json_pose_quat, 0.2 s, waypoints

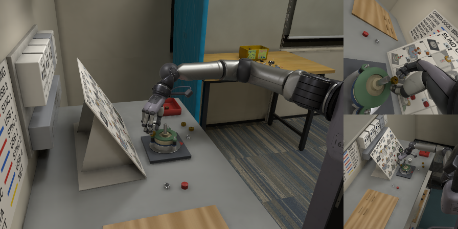R 441 -464 81, 10 5 -99, 91 41 11, 26, tips 13 20 104, 20 58 105, 5 59 105, -8 34 55. Base. Camera 872 263 546, -51 -74 -43, -83 56 4
{"arm": {"position": [0.441, -0.464, 0.081], "rotation": [0.027, 0.542, 0.839, 0.048], "gripper": 0.026, "thumb": [0.013, 0.020, 0.104], "index": [0.020, 0.058, 0.105], "middle": [0.005, 0.059, 0.105], "ring": [-0.008, 0.034, 0.055]}, "base": [0.000, 0.000, 0.000]}

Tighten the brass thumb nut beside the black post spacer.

{"arm": {"position": [0.442, -0.463, 0.079], "rotation": [0.017, 0.289, 0.955, 0.062], "thumb": [0.012, 0.019, 0.104], "ring": [-0.008, 0.034, 0.056]}, "base": [0.000, 0.000, 0.001]}
